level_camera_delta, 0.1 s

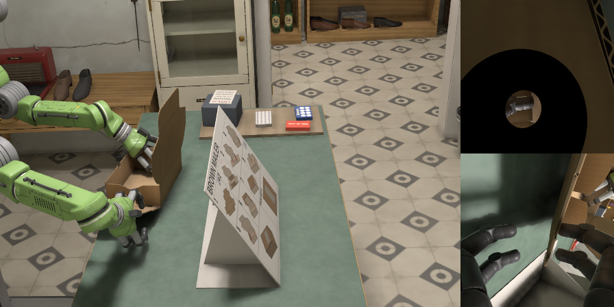R -293 895 1288, 20 63 75, -10 -75 65, 46, tips 19 -31 131, 18 31 131, -18 31 131, -18 -30 130. L -252 928 1628, 74 67 -3, 6 -3 100, 7, tips 19 12 131, 18 -11 130, -18 -11 130, -18 13 130. Base. Camera 949, -3 49 87, 100 6 0

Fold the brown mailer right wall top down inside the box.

R499500488500500500499t500501500i500500500m500500500r500500500 L500505500499500500498t500498499i500500500m500501500r501499500 B500500500
